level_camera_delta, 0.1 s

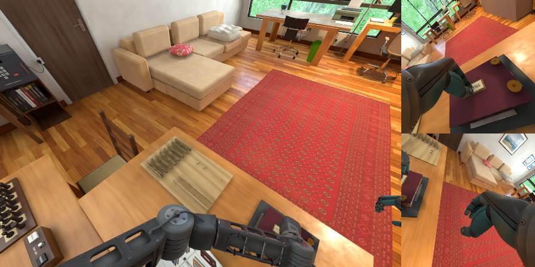R 664 592 137, 1 100 0, -40 1 92, 33, tips 15 23 124, 24 71 125, 6 71 125, -10 40 66. L 343 737 103, 1 100 -1, -56 0 -83, 0, tips 15 -39 124, 17 -50 125, 7 -44 66, -10 -42 58. Base. Camera 818, 0 75 66, 100 0 0

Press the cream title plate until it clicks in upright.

R500500500t500500500i501500500m500501500r500500499 L500485501500499501501t501492498i501506498m500500500r500500501 B500500500
